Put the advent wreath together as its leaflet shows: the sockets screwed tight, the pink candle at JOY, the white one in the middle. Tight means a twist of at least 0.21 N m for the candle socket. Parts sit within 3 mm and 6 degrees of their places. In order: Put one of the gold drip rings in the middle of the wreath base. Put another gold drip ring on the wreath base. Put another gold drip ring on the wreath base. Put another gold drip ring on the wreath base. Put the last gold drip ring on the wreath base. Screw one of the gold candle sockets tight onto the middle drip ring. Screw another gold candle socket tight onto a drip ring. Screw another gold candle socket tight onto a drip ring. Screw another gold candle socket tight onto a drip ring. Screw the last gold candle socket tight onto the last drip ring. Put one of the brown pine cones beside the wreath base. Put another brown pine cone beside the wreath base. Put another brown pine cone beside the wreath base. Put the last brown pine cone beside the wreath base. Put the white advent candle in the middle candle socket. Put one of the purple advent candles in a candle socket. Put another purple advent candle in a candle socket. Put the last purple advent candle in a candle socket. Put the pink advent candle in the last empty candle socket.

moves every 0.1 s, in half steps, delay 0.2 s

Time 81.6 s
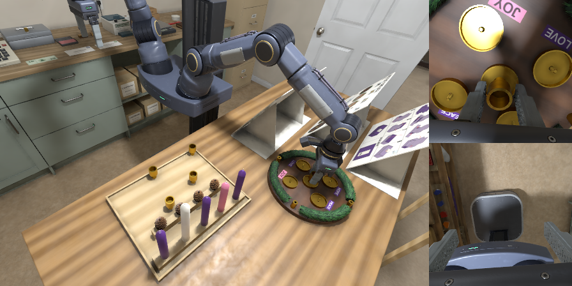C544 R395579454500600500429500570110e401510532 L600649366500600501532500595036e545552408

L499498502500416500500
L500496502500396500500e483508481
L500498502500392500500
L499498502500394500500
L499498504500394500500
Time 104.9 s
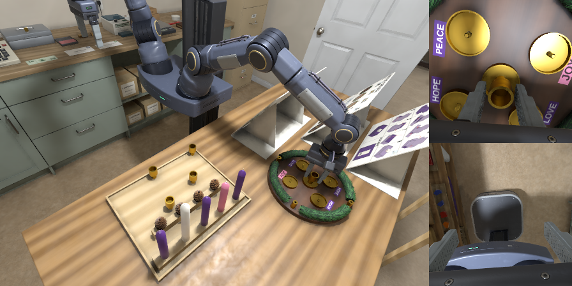C544 R395579454500600500429500570110e401510532 L600649366500600500412500547036e540555403

L499498502500390500500
L499498502500392500500
L499498504500392500500
L500498502500392500500
L500498502500392500500
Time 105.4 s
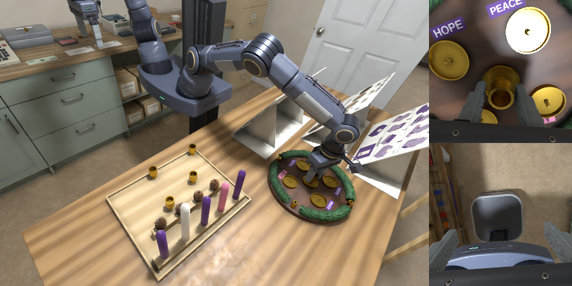C544 R395579454500600500429500570110e401510532 L599649366500600500412500452036e537557399

L500500502500392500500
L499500502500392500500e486518485
L499498502500392500500
L500498502500394500500
L501498504500390500500
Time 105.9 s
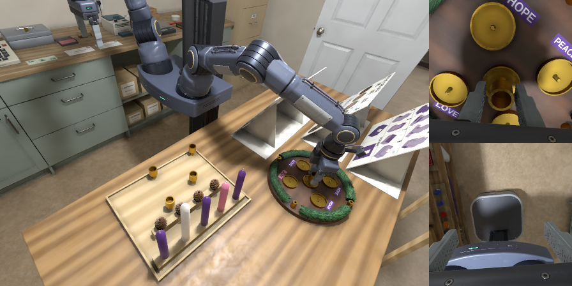C544 R395579454500600500429500570110e401510532 L599649366500600501492501400036e534560396

L500498502500394498500
L499498502500392498500
L499498502500392500500e489518488
L501498504500394500500
L500498502500392500500
